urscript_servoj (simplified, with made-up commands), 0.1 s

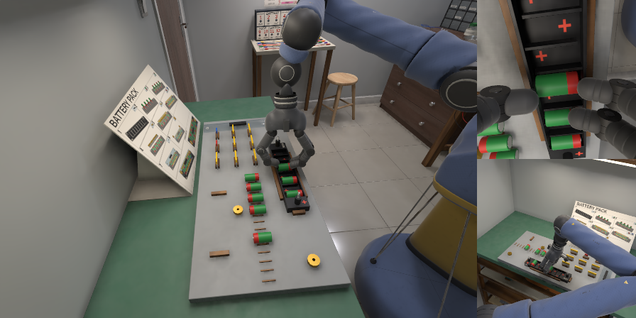R joints -17 105 27 128 -73 21 -1, 551 -451 875, 12 23 -97, -77 63 5, 31, tips 0 -28 159, 15 28 160, -15 22 159. Torso joints 470. Base. Camera 930 -92 1332, -40 -66 -64, -83 55 -5
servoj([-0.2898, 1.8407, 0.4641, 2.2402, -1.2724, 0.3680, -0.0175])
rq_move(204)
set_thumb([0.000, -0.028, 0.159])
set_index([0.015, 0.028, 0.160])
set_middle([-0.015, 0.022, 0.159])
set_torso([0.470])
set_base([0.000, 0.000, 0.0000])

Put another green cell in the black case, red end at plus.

servoj([-0.2785, 1.8391, 0.4449, 2.2443, -1.2638, 0.3610, -0.0172])
rq_move(206)
set_middle([-0.015, 0.023, 0.159])
set_torso([0.469])
set_base([0.000, 0.000, 0.0001])
